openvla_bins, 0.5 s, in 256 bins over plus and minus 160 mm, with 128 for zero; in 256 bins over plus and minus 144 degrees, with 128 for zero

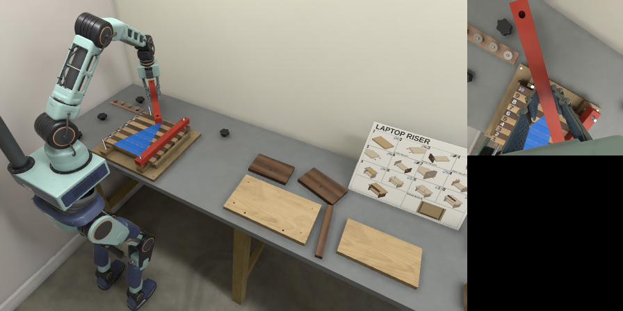R -402 -297 1534, -1 73 69, 96 -18 21, 31. Base. Camera 991, 2 -73 -68

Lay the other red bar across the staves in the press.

72 169 72 128 147 145 40 128 128 128
